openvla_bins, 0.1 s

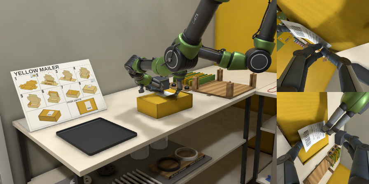R 163 -41 1427, -26 50 83, -46 -82 35, 110, tips 0 -64 145, 12 63 147, -12 63 147. L 121 -10 1495, 81 46 37, -54 31 78, 0, tips 0 3 144, 12 -11 148, -12 -4 146. Base. Camera 1306, -5 -96 -28

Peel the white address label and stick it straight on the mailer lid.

128 128 128 128 128 128 224 128 128 128 128 128 128 128 128 128 128 128 128 128 128 128 0 128 128 128 128 128 128 128 128 128 128 128 128
